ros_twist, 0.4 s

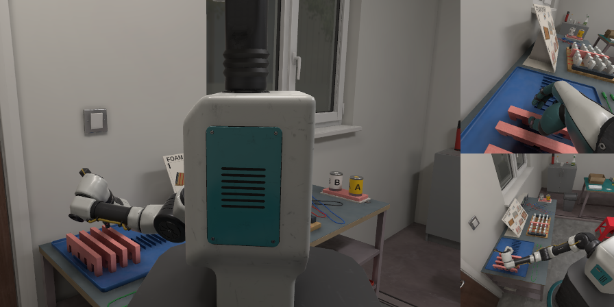R 470 -602 88, 35 -32 -88, -68 -73 0, 24, tips 15 27 124, 24 66 125, 7 67 125, -10 40 67, -21 39 59. Base. Camera -43 545 568, 10 -98 -19, -99 -11 1

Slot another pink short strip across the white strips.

twist: {linear: {x: 0.000, y: -0.003, z: -0.057}, angular: {x: 0.00, y: 0.00, z: 0.00}}
gripper: {position: 0.024}
thumb: {thumb_x: 0.000, thumb_y: 0.000, thumb_z: 0.000}
index: {index_x: 0.000, index_y: 0.000, index_z: 0.000}
middle: {middle_x: 0.000, middle_y: 0.000, middle_z: 0.000}
ring: {ring_x: 0.000, ring_y: 0.000, ring_z: 0.000}
little: {little_x: 0.000, little_y: 0.000, little_z: 0.000}
cmd_vel: {linear: {x: 0.000, y: 0.000}, angular: {z: 0.000}}
